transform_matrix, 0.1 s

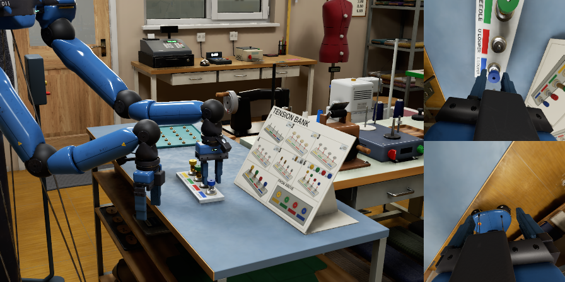R 556 -139 47, 0 0 -100, 0 -100 0, 94. L 676 89 64, 0 0 -100, 83 56 0, 34. Base. Camera 1086 -1371 652, -26 92 -29, 96 27 1
right matrix: 1.000 0.000 -0.001 0.556 0.000 -1.000 0.000 -0.139 -0.001 0.000 -1.000 0.047; gripper: 0.094
left matrix: -0.562 0.827 -0.003 0.676 0.827 0.562 -0.003 0.089 -0.001 -0.004 -1.000 0.064; gripper: 0.034
base: 0.000 0.000 0.000

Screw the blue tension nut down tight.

right matrix: 1.000 -0.001 0.000 0.556 -0.001 -1.000 0.000 -0.139 0.000 0.000 -1.000 0.047
left matrix: -0.704 0.710 -0.003 0.676 0.710 0.704 -0.004 0.089 -0.001 -0.004 -1.000 0.064; gripper: 0.019
